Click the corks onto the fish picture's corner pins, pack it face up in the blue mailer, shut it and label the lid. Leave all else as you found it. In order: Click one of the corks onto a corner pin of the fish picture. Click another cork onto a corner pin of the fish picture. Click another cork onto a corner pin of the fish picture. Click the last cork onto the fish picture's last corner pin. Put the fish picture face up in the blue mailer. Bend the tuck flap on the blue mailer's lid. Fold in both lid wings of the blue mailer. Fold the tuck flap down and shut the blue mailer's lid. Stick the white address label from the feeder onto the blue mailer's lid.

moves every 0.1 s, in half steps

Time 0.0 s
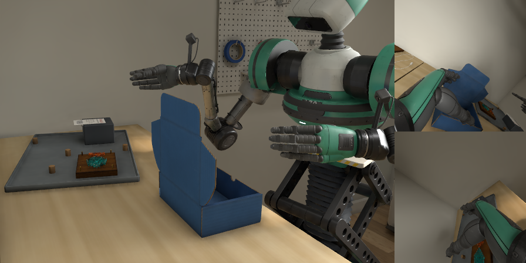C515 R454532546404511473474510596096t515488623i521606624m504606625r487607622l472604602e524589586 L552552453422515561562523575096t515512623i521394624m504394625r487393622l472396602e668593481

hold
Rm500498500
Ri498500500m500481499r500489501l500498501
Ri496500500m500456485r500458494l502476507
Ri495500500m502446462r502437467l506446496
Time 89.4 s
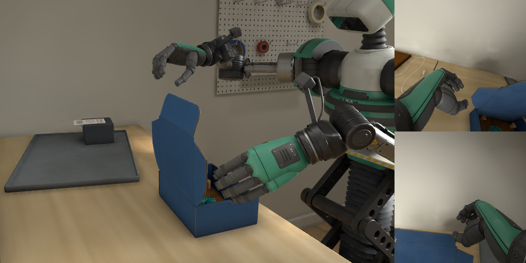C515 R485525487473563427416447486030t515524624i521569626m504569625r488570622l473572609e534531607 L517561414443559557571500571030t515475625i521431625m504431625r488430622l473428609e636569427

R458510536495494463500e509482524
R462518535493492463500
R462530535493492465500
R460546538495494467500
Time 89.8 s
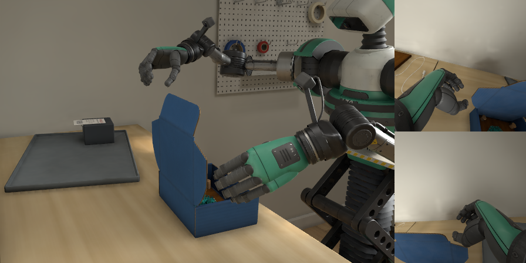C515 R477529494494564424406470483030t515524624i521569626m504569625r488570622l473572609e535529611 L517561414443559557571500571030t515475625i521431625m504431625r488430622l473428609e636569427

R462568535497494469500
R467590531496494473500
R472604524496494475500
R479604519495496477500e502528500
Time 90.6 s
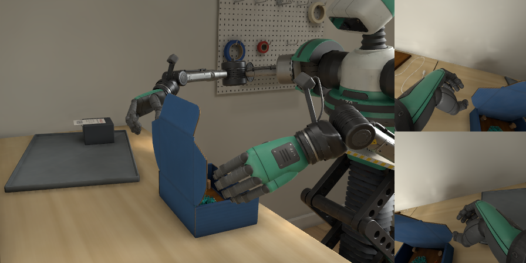C515 R468561503518558421402500478030t515524624i521569626m504569625r488570622l473572609e537537613 L517561414443559557571500571030t515475625i521431625m504431625r488430622l473428609e636569427

hold
hold
R507498507500506498500 L486500500500506500500
R514496512500512498500 L472500500500512500500
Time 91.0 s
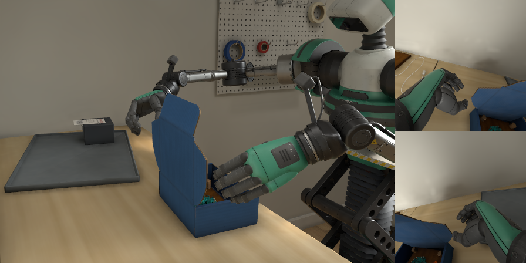C515 R468561503517559421402500479030t515524624i521569626m504569625r488570622l473572609e537537614 L516561414444559558572500570030t515475625i521431625m504431625r488430622l473428609e635568427

R519496497500510500500 L466500513500512500500
R520498475500506500500 L467498529
R521500457 L470500540500502502500
R517500452t500502500i500496500m500497500r500497500l500497500 L471498542t500497500i500503500m500502500r500503500l500503500
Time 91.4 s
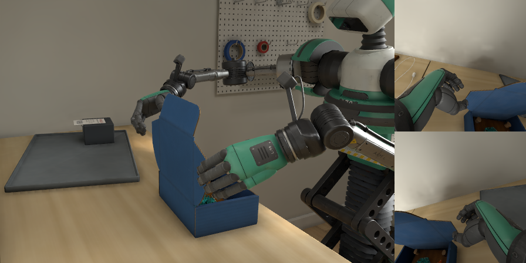C515 R472561501513558420401500485030t515524624i521569626m504569625r488570622l473572609e537537613 L510561418447559561576500565030t515475625i521431625m504431625r488430622l473428609e628567429

R515498456t500505500i500494500m500495500r500495500l500495500 L476500539500500500500t500494500i500505500m500504500r500505500l500505500
R511498465i500494500m500495500r500495500l500495500 L481500534i500505500m500504500r500505500l500505500
R507498481t500504500i500494500m500495500r500495500l500495500e494494487 L491500521t500495500i500505500m500504500r500505500l500505500
Rt500504500i500494500m500495500r500495500l500495500 L497498508t500496500i500505500m500504500r500505500l500506500
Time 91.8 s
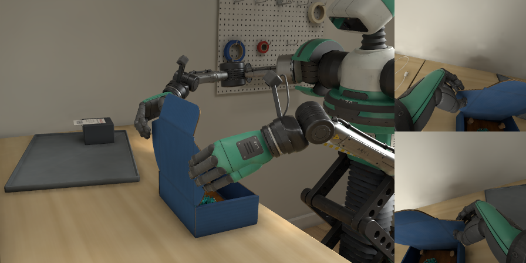C515 R474561492513558420401501484020t515528624i521563626m504564625r488565622l473567609e535537609 L505561426447559561576500565020t515470625i521436625m504435625r488435622l473433609e625568431

Rt500504500i500494500m500495500r500495500l500495500 Lt500495500i500505500m500504500r500505500l500506500
Rt500504500i500494500m500495500r500495500l500495500 Lt500495500i500506500m500504500r500505500l500506500
Rt500504500i500494500m500495500r500495500l500495500 Lt500495500i500506500m500504500r500505500l500506500
Rt500504500i500493499m500494499r500495500l500495500 Lt500500499i500506500m500504501r500505500l500506500
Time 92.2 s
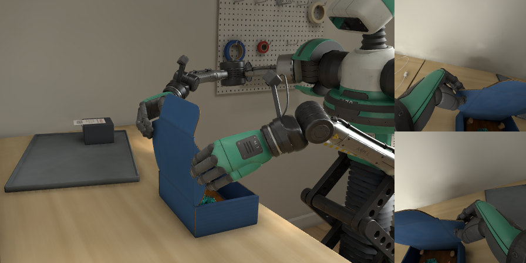C515 R475560492513559420401500484007t515534624i521555626m504557626r488558622l473559609e535537609 L505561426447559561576500565008t515465625i521443626m504440625r488442622l472442610e625568431

Rt500504500m500494499r500495500l500495500 Li500506499m500504500r500503500l500505500
Rt500504500m500495500r500500499l500495500 Lt500501500m500505500r500500499
Rt500502499m500501500r500499499l500493500 Li500503500m500506500
Rt501507497i500497499m500500499 Lm500505500
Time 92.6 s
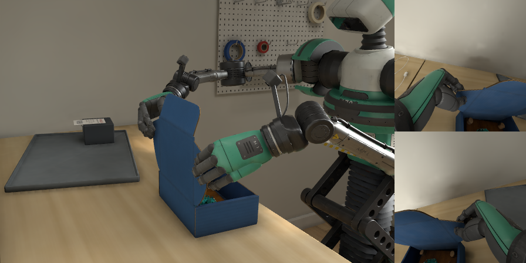C515 R475560492513559420401500484001t515536625i521551625m504553626r488556621l472552609e535537609 L505561426447559561576500565004t515466625i521449625m504446626r487444621l472447610e625568431

Rt501511496i499495498m500499498r500499500 Lt500496499i500501499m500500499l500503500
R500500500m500497499 Lt501492497i500503498m500500498
Ri499495498 Lt501488496i499504498m500501498
R502500502502502500500r500498499 L504498501500498500500
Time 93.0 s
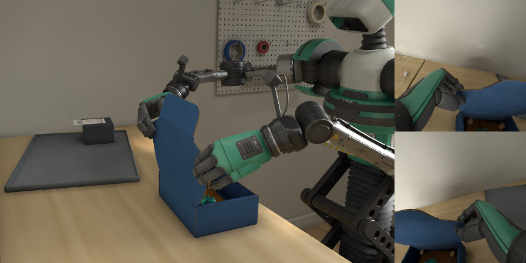C515 R475560492513558420401500484000t515537624i520550625m504553625r488556622l473549609e535537609 L505561426447559561576500565001t515464624i521450625m504446625r487443621l472450610e625568431

R508502503502508500500t501510497i500494498 L510498503500494500500i499505498m500503499r500501500
R515502506502516500500 L513498508500486500500i500506498l500501500
R519502507500524500500 L517498511500474498500
R522502503500532500500 L516498515500468498500r500502499
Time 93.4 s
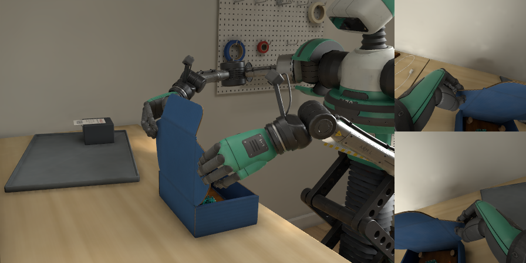C515 R477561493504559420400500495000t515537624i521550625m504553625r487556622l473549609e536538610 L507561427441559556569500573000t515463624i521450625m504446625r487443622l472450610e629570432

R522502501500538500500 L514498516500464500500
R522500499500538500500 L511500518500464500500
R521500497500538500500 L509500520500464500500
R521500493500536500500 L509500522500464500500
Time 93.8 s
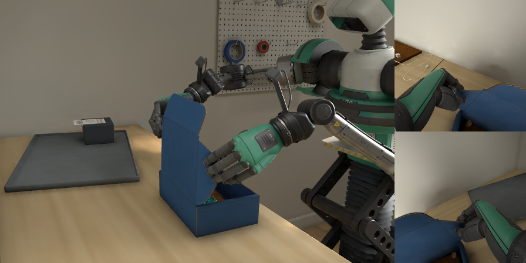C515 R480561494483559422402500521000t514537624i521550625m504553625r487557622l473549609e535541608 L510561429429559538547500588000t514463624i521451625m504446625r487441622l472451610e631575435

R522500491500536500500e488508460 L507500523500464500500
R522500489500536500500e485506451 L503500523500464500500
R522500487500536500500m501496498e486508443 L500500524500464500500
R520500485500536500500e487510437 L500500524502464500500
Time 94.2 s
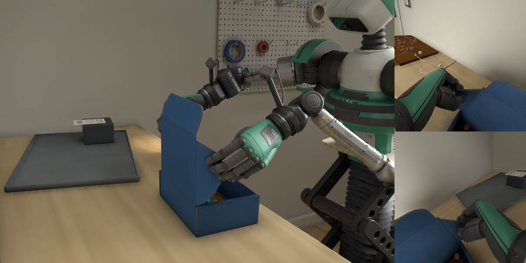C515 R482561493465559428410499543000t515538624i521551625m504554625r487556622l473549609e533543599 L511560431422559520526501597000t514462623i521450625m504446625r487442621l472451610e627579441

R520500485498536500500 L500500524502464498500
R520500485498532500500 L502502525500468498500
R522500485500522500500 L502500527500480500500
R527502484500512500500 L504502529500490502500t502493498i499507497r501502499
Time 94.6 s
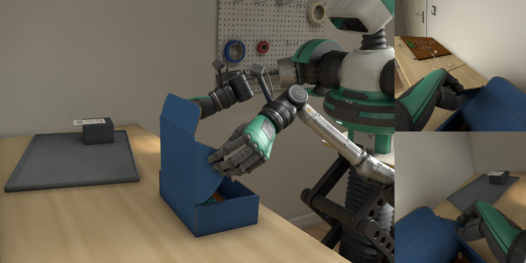C515 R485561492448559438423500564000t515538624i521551626m505553625r488555621l473549609e531544588 L512560435419559501501500600000t515462623i521449626m504446625r487444621l472451610e621580447

R531504482495504503500t501508498i499492497 L505506533501496504500r501500500
R535508485491500507500 L509510536500500510500e515514508
R536514491486498510500 L513516532500502516500
R535518497484498514500m499499500 L518520527499502520500m500501500
